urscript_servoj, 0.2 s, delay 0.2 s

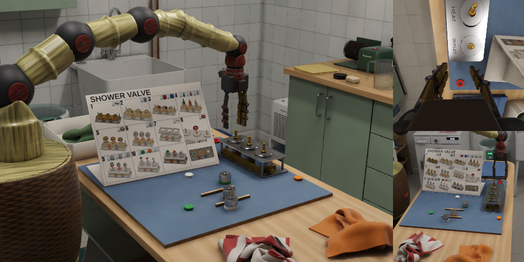R joints -14 61 11 39 0 69 96, 840 196 123, 0 -1 -100, -99 -14 0, 60. Torso joints 329. Base. Camera -146 -1507 755, 42 85 -32, 90 -44 1
servoj([-0.2383, 1.0732, 0.1889, 0.6721, -0.0069, 1.1976, 1.6727])
rq_move(139)
set_torso([0.329])
set_base([0.000, 0.000, 0.0000])

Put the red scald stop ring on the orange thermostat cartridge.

servoj([-0.3431, 1.1703, 0.1537, 0.5960, -0.0023, 1.2119, 1.7416])
rq_move(153)
set_base([0.000, 0.000, 0.0002])
